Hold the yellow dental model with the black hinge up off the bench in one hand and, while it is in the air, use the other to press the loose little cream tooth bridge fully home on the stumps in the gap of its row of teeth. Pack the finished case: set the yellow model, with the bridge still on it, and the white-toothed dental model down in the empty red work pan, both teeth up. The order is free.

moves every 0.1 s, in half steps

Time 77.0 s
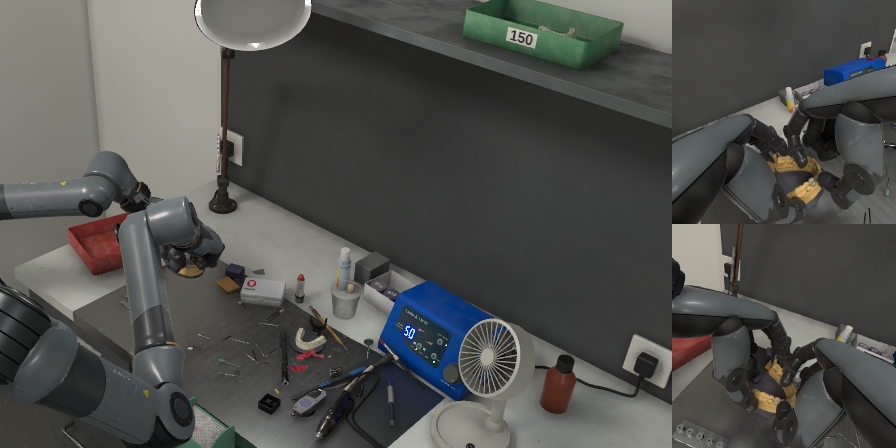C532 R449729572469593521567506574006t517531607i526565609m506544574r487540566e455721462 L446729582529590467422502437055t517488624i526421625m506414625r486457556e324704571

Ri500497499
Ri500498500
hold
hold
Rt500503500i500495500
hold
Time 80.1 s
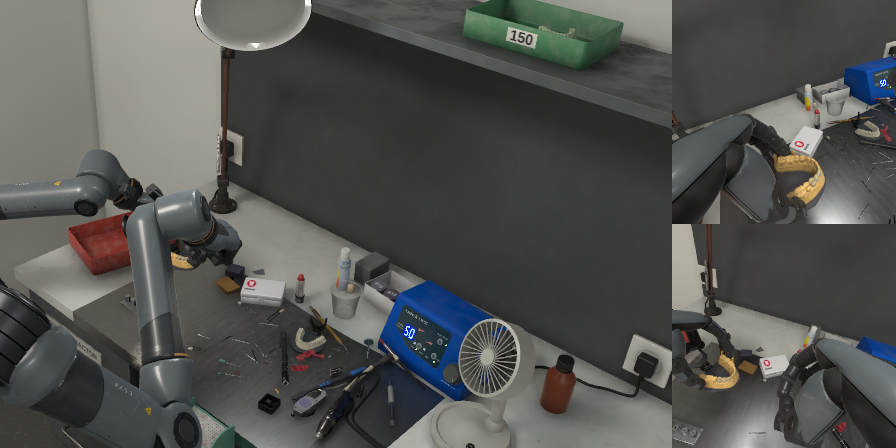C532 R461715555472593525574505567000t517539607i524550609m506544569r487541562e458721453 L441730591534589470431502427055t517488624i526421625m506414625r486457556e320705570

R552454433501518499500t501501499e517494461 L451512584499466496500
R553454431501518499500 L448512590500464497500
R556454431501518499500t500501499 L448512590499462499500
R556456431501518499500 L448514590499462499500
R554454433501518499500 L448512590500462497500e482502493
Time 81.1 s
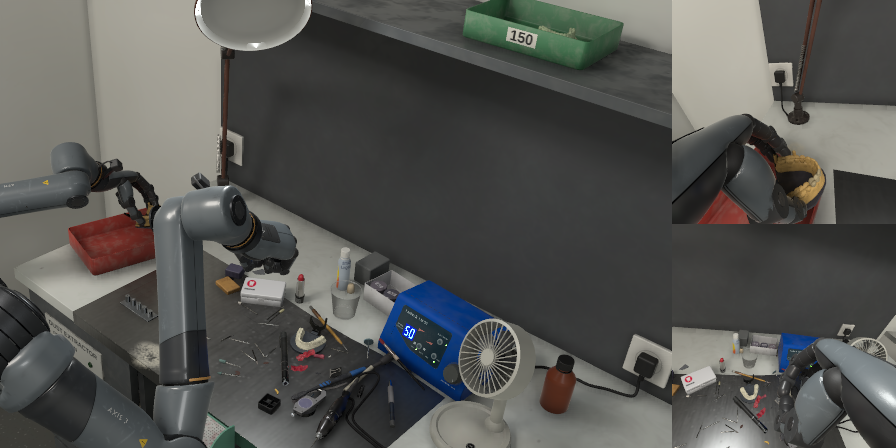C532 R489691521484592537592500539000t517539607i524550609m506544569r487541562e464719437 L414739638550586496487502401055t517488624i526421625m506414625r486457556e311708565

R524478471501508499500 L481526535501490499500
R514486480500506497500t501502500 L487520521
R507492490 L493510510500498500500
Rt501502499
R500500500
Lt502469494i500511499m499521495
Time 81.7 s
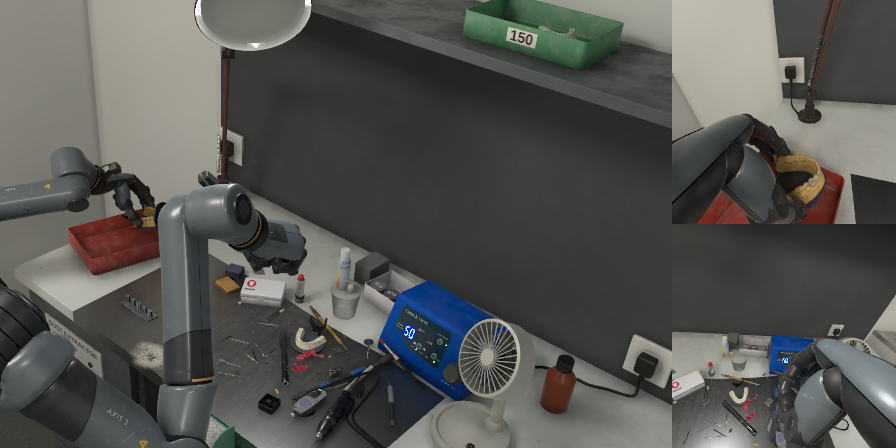C532 R492689517486592538593499536000t517539607i524550609m506544569r487541562e465717436 L412743642551586497491502400055t517488624i526421625m506414625r486457556e311709565

L500502500
L500510503501500504500
L499520504501500507500
Ri500499499 L499532504503498506500t503470494i500510498m499521495
Rt500501499 L500542503i500510498m499521495e506506497
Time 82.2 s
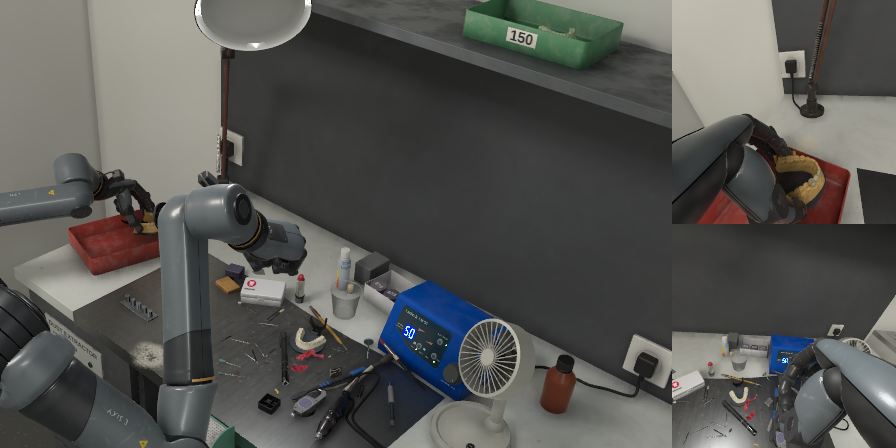C532 R492689517486592537593499536000t517539607i524550609m506544569r487541562e465718436 L411748643547588499491503400055t517488624i526421625m506414625r486457556e313710565

L500544500i500510499m499521495e504506496
L499536501500500500500t502469493i500510499m499521495e507510493
L499532499t502468493i500511499m499522495
L499524499
L500516497
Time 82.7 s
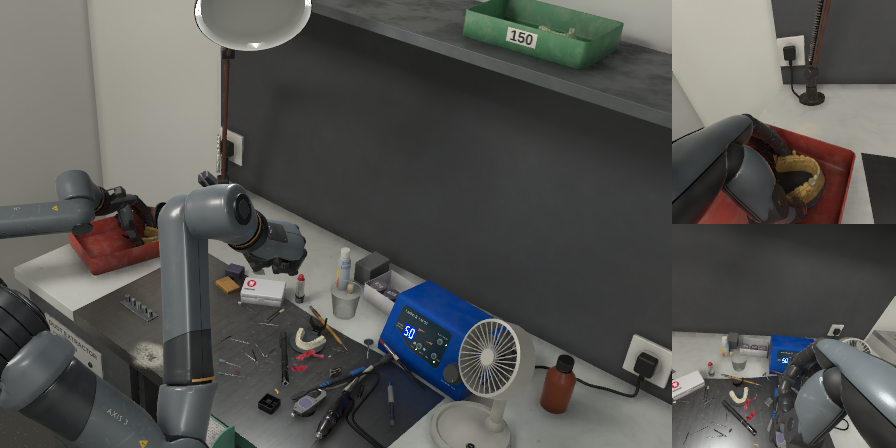C532 R492689517486592537593499536000t517539607i524550609m506544569r487541562e465717436 L411757643547588499491503400055t517488624i526421625m506414625r486457556e314712563

Ri500498499 L500508500
Rt501502500
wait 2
Lt501484498i500505499m500511498
Lt499500500i500501500m500501500
Lt500501500i500499500m500499500
Lt500501500i500498500m500499500
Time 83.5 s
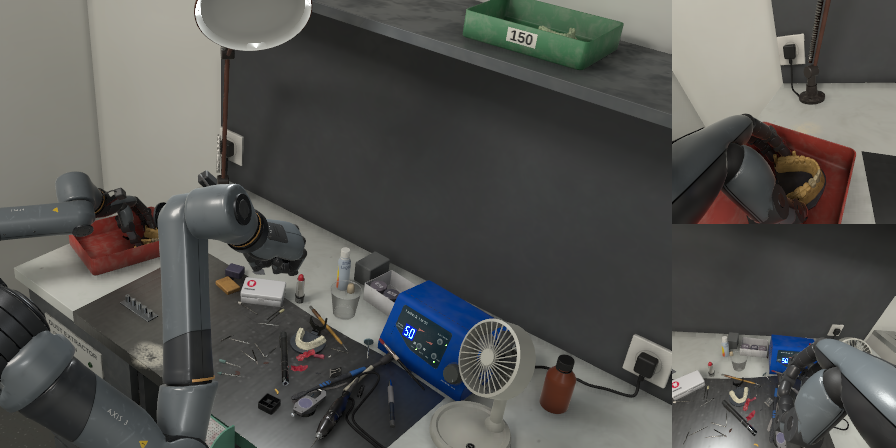C532 R492689517486592537593499536000t517539607i524550609m506544569r487541562e465717436 L411758643547588499491503400058t517491624i527420625m506413625r486457556e315713563

Lt500501500i500498500m500498500
Lt500502500i500497500m500498500
Lt500508500i501492500m500493500r500501504
L500500500t500505500m500495500r500501505
Ri500499499 Lt500502500m500499500r500501505
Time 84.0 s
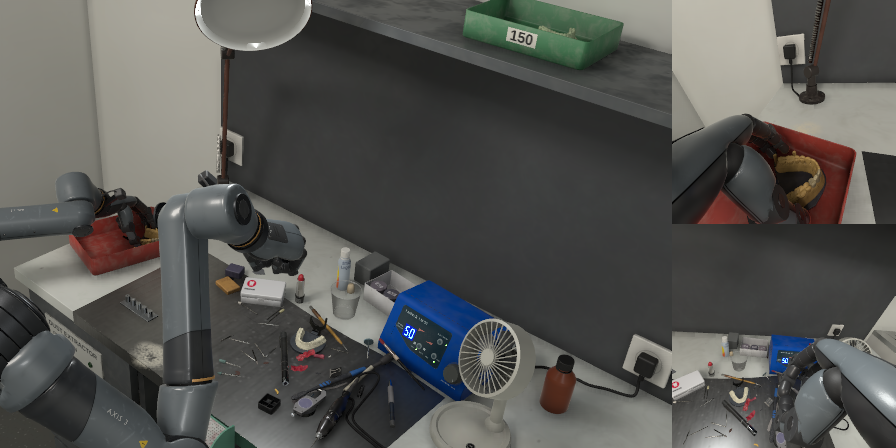C532 R492689517486592537593499536000t517539607i524550609m506544569r487541562e465717436 L411758643547588499491503400071t517497624i527412625m506406625r487458560e315713563

Rt500501499 Lm500503500r500501505
L500500500t500499500m500504500r500501505
Lm500504500r500501504
Lm500502500
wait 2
Ri500498499 L500492500
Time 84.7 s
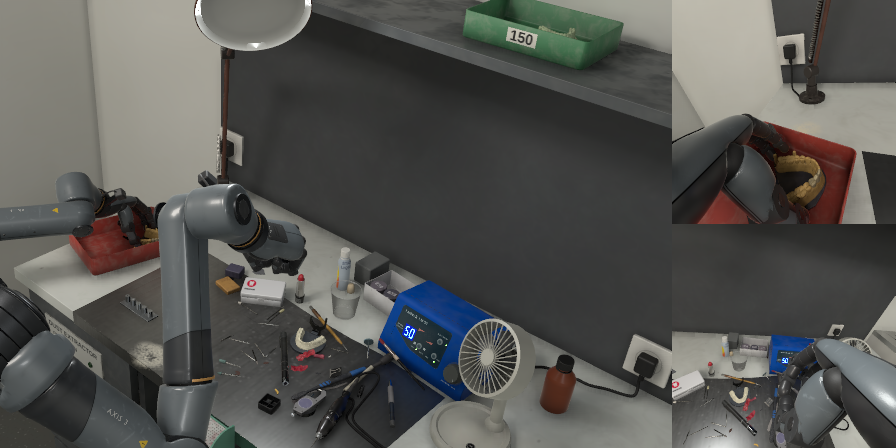C532 R492689517486592537593499536000t517539607i524550608m506544569r487541562e465717436 L411758643547588499491503400069t517496624i527411625m506411625r487460566e315713563

L500482500
Rt501502499 L500466500
L500454500
L501438499
Rt501502500 L503428494501502501500
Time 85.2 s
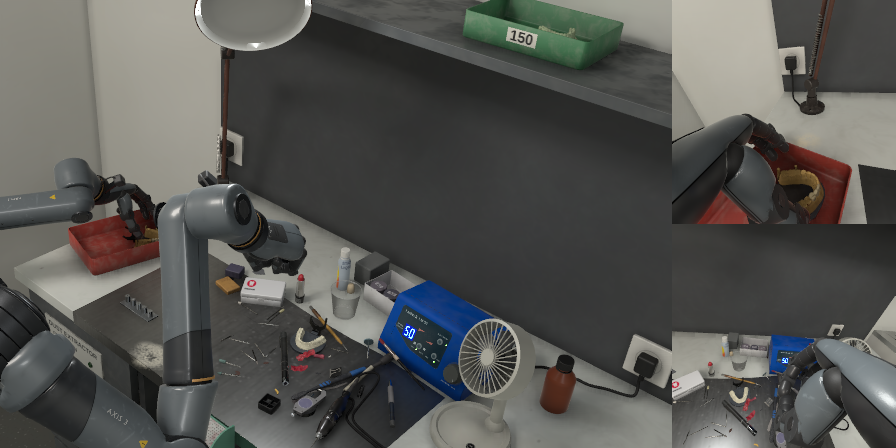C532 R492689517486592537593499536000t517539607i524550608m506544569r487541562e465717436 L412748643547588499492504400069t517496624i527411625m506411625r487460566e313710565

L520430478506512506500
L543444458513520510500e504478518
L556466445517526511500
Rt500501499 L561484440518528510500
L563492436520530512500
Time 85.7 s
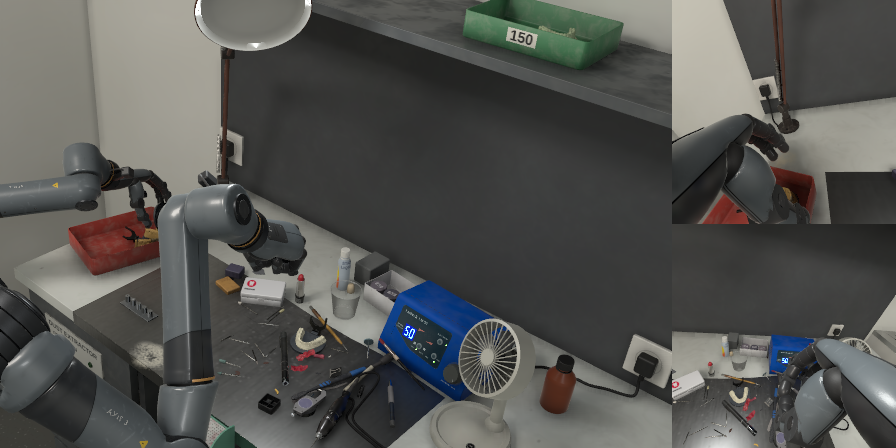C532 R492689517486592537593499536000t517539607i524550608m506544569r487541562e465718436 L422735632540592502473514405069t517496624i527411625m506411625r487460566e315706568

L563494436520530512500
L561494437518530513500
L561492437518530513500
L561492437520530512500e534492509
L561494437518530510500e537490509
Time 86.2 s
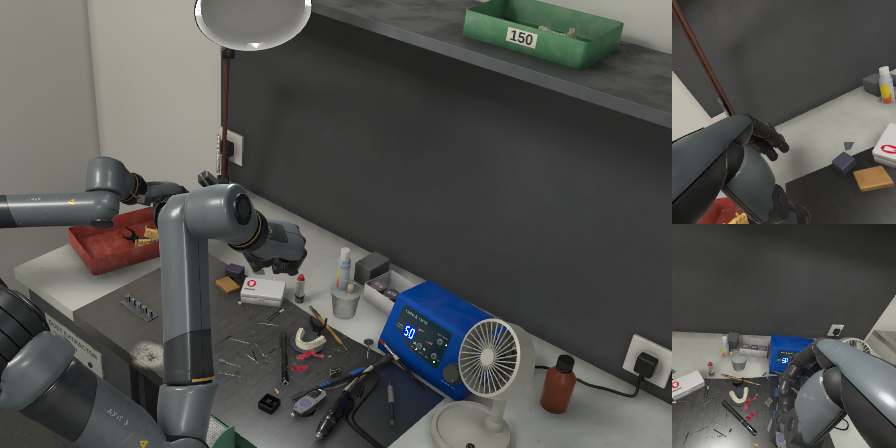C532 R492689517486592537593499536000t517539607i524550608m506544569r487541562e465718436 L438734617531595508448524418069t517496624i527411625m506411625r487460566e324706570

L561492437518530510500e541492507
L561492437520528512500e545492506
L561494437520528512500
L563498438518530513500
L566504444518530513500
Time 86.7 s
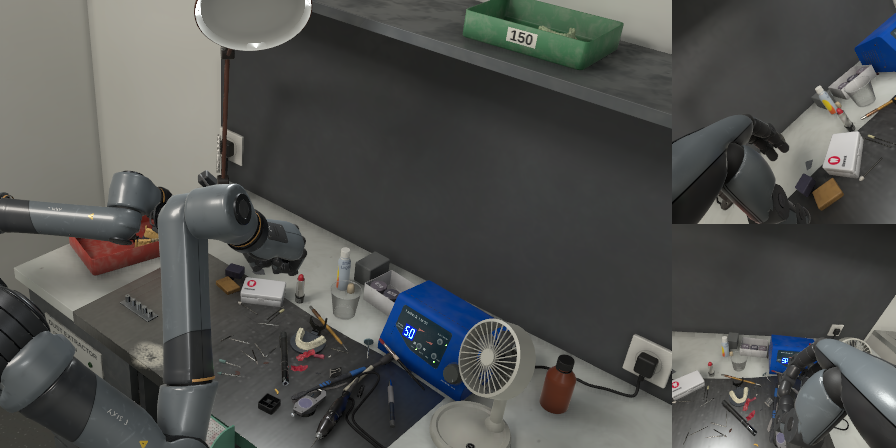C532 R492689517486592537593499536000t517539607i524550608m506544569r487541562e465718436 L456732599522596519423529443069t517496624i527411625m506411625r487460566e336704571

L567510448518530510500
L570516451518530510500
L571518453520528512500
Rt501502499 L573518451520528511500e569480488
L571518450518530510500
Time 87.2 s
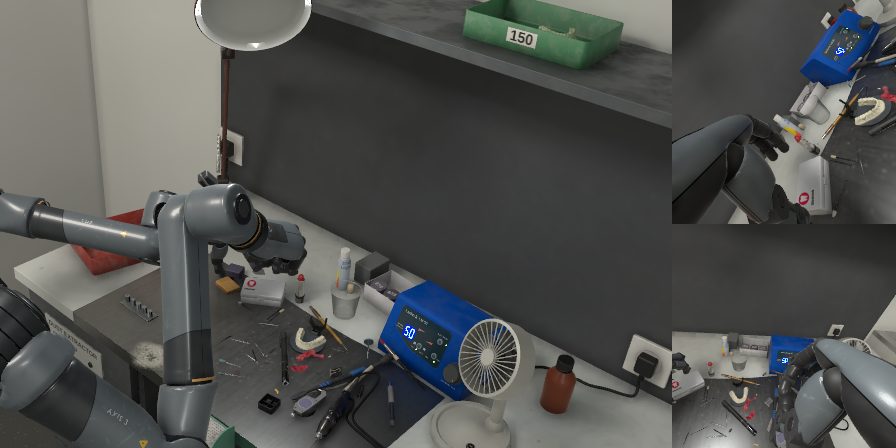C532 R492689517486592537593499536000t517539607i524550608m506544569r487541562e465718436 L476737586518593531408527472069t517496624i527411625m506411625r487460566e354700569

L570516451518530510500
Rt501502500 L570518451520528512500
L570518451520528511500
L571518450518530510500
L570518451517530511500
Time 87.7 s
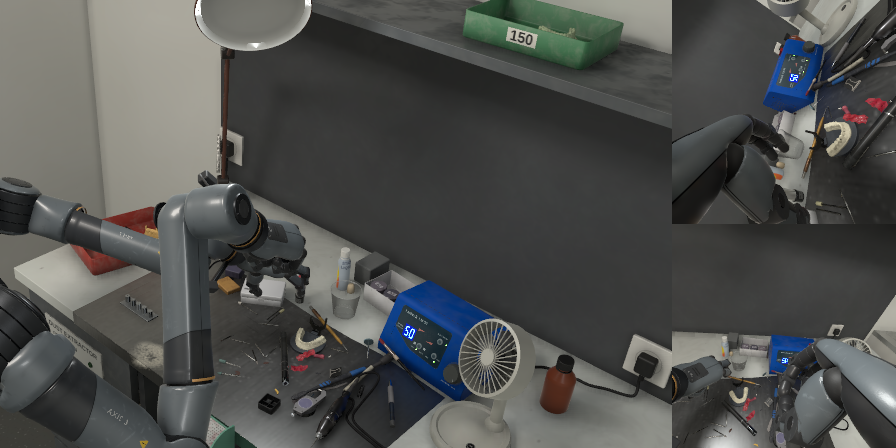C532 R492689517486592537593499536000t517539607i524550608m506544569r487541562e465718436 L493741575517589542402519500069t517496624i527411625m506411625r487460566e374695560

Rt500501499 L565518455517528511500
L556514462514524509500
L546512469511518506500
L531508478510512504500e537480458
L520504486506508503500e524482471
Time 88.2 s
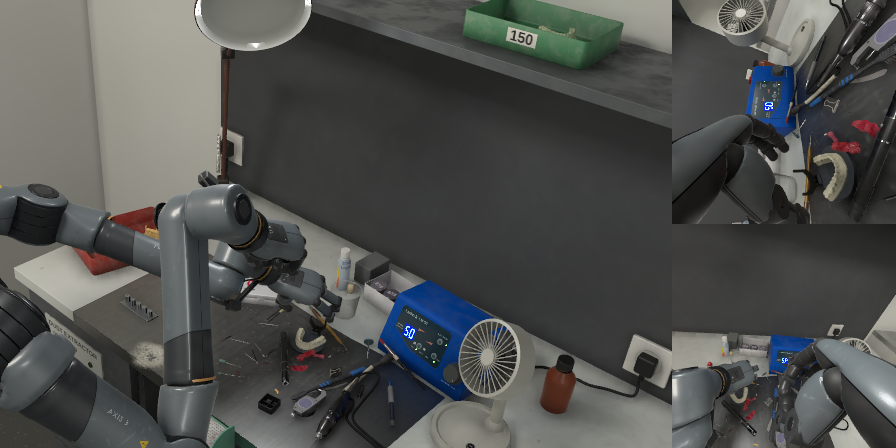C532 R492689517486592537593499536000t517539607i524550608m506544569r487541562e465718436 L510745564519584550403508524069t517496624i527411625m506411625r487460566e389688546

L509502494503504500500e513490487
Le506498497
L500500500
hold
hold
Lt500501500i500498500m500506499
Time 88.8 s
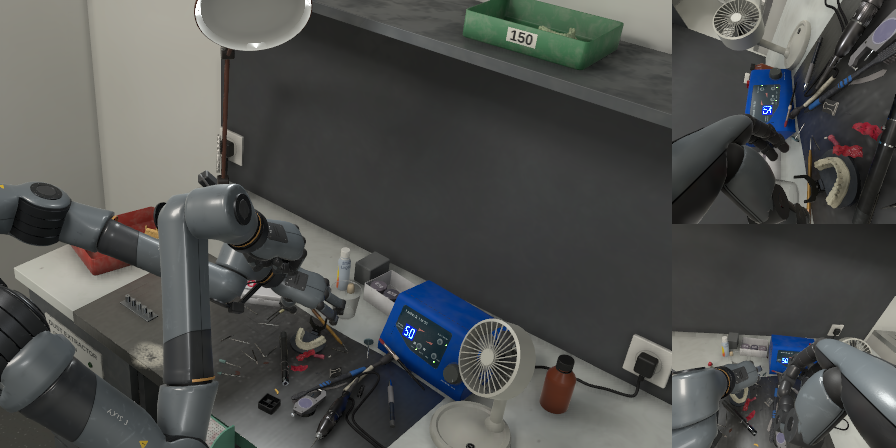C532 R492689517486592537593499536000t517539607i524550608m506544569r487541562e465718436 L511745563520584551404507526069t517496624i527411625m506411625r487460566e391687544

Lt500507500i501493500m500522491
Lt500513499i501487499m500540470
Lt500514499i501487499m500536457
Lt500510499m500519463
hold
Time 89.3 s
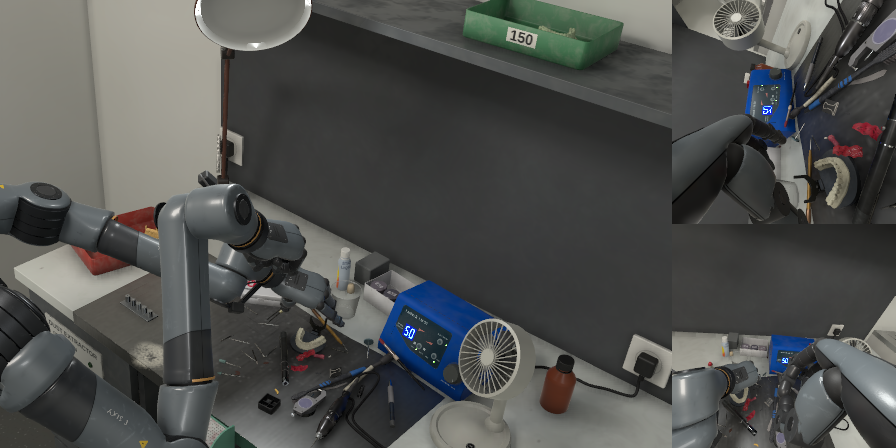C532 R492689517486592537593499536000t517539607i524550608m506544569r487541562e465718436 L511745563520584551404507526070t517512622i529395624m506455582r487460566e391687544

Rt501502499i500498499 Lm500501494
hold
Lt500494502i499507501m500500499
L499506501t500492502i499509501
L499516501499502501500i499508501
